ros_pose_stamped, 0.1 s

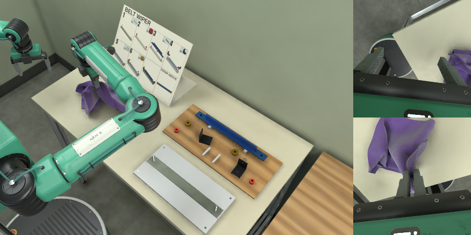R 531 46 163, 1 2 -100, -18 -98 -2, 8. L 418 322 144, 0 1 -100, 82 -57 -1, 110. Base. Camera 63 -837 1131, 45 42 -79, 67 -74 -1
right_pose: {position: {x: 0.5312, y: 0.0456, z: 0.1629}, orientation: {x: -0.996, y: 0.093, z: -0.002, w: 0.012}}
right_gripper: {position: 0.0080}
left_pose: {position: {x: 0.4181, y: 0.3216, z: 0.1442}, orientation: {x: -0.886, y: -0.463, z: -0.001, w: 0.004}}
left_gripper: {position: 0.1100}
base: {forward: 0.0000, left: 0.0000, turn_left: 0.000}

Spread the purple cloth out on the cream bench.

right_pose: {position: {x: 0.5317, y: 0.0721, z: 0.2277}, orientation: {x: -0.990, y: 0.143, z: 0.001, w: 0.005}}
right_gripper: {position: 0.0058}
left_pose: {position: {x: 0.4179, y: 0.3215, z: 0.1444}, orientation: {x: -0.886, y: -0.463, z: -0.002, w: 0.004}}
base: {forward: 0.0000, left: -0.0001, turn_left: 0.000}
